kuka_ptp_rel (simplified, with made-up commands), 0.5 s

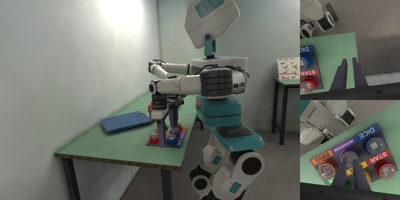R joints 100 14 -101 123 -87 77 -15, 281 -13 69, 0 0 -100, 84 54 0, 17. L joints 106 59 -108 124 -85 82 -135, 370 237 88, 0 0 -100, 32 95 0, 16. Torso joints 318. Base. Camera 415 1025 485, -1 -97 -24, -100 3 -9

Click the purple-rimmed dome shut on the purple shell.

R: PTP_REL {A1 -1.44, A2 -0.26, A3 -1.63, A4 -0.46, A5 -2.10, A6 -0.97, A7 0.04}
R: GRIP(16.3)
L: PTP_REL {A1 -0.04, A2 -0.10, A3 0.01, A4 -0.28, A5 0.10, A6 0.01, A7 -0.20}
